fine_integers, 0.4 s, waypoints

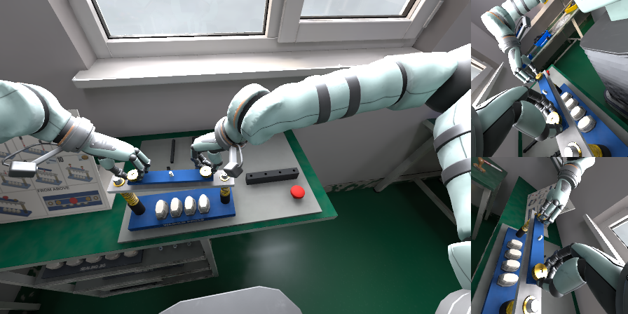R 423 0 203, 0 1 -100, 59 81 0, 10, tips 15 27 103, 20 55 105, 5 44 101. L 424 169 203, 0 0 -100, -4 100 0, 18, tips 12 -23 104, 20 -52 105, 5 -55 104. Base. Head -9 41. Camera 151 -13 550, 64 -12 -76, -16 -99 2
42292,-27,20265,-9799,-29823,-90,1015,1461,2653,10348,1951,5504,10502,451,4353,10059,42423,16899,20342,633,-31385,-65,1776,1185,-2299,10449,1972,-5202,10482,508,-5468,10444,0,0,0,-1607,7150

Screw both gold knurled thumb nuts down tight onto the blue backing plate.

42112,222,20237,-8788,-30149,40,1344,1462,2556,10347,1843,5699,10518,451,4636,10154,42405,16802,20347,648,-31383,-18,288,1484,-3848,9948,1971,-4801,10407,485,-4819,10195,11,4,0,-1605,7149
